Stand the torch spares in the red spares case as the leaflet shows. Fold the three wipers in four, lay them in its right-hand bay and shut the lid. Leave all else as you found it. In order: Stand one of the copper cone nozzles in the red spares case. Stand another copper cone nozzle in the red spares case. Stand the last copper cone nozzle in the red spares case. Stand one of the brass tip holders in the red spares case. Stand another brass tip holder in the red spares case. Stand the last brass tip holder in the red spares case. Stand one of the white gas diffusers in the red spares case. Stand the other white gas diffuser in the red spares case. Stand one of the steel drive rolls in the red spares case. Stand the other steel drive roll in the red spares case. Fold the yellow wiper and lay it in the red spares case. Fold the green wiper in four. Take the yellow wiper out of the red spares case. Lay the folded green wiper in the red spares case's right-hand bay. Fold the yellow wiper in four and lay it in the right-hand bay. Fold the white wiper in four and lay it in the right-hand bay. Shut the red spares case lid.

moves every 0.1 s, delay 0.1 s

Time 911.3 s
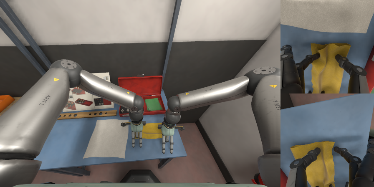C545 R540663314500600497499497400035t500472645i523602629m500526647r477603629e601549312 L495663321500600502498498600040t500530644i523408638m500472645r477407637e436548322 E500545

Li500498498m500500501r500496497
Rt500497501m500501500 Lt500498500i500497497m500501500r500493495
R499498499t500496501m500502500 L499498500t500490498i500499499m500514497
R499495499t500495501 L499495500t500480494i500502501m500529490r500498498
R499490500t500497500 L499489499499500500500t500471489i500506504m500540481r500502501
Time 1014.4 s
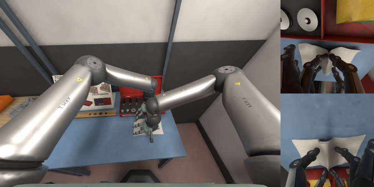C545 R515660322498598518400500492039t500470645i523603629m500528647r477603629e578553321 L513656343501598483600500508000t500513646i523412640m500496647r477412640e458544320 E500545

Rt500504500m500496500
Rt500505500m500495500
Rt500505500m500495500
Rt500505500m500495500
Rt500505500m500495500
Rt500505500m500495500
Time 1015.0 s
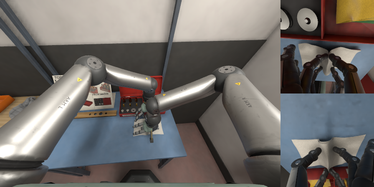C545 R515660322498598518400500492027t500477645i523603629m500521647r477603629e578553321 L513656343501598483600500508000t500513646i523412640m500496647r477412640e458544320 E500545

Rt500505500m500495500
Rt500505500m500495500
Rt500505500m500495500
Rt500505500m500495500
Rt500505500m500495500
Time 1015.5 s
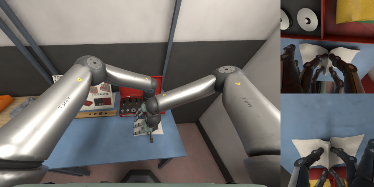C545 R515660322498598518400500492013t500483645i523603629m500514647r477603629e578553321 L513656343501598483600500508000t500513646i523412640m500496647r477412640e458544320 E500545

Rt500505500m500495500
Rt500505500m500495500
Rt500505500m500494500
Rt500505500m500494500
Rt500505500m500494500
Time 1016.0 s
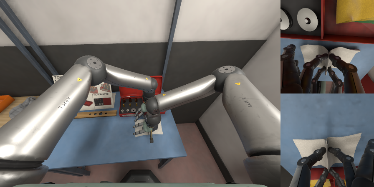C545 R515660322498598518400500492002t500489645i523603629m500508647r477603629e578553321 L513656343501598483600500508000t500513646i523412640m500496647r477412640e458544320 E500545

Rt500506500m500493499
Rt500507499m500492498
Rt500505498m500492497
Rt500509496i500498502m500486494r500497503
Rt500512494i500494505m500481491r500494505
Ri500492506m500481491
Ri500493506r500494505
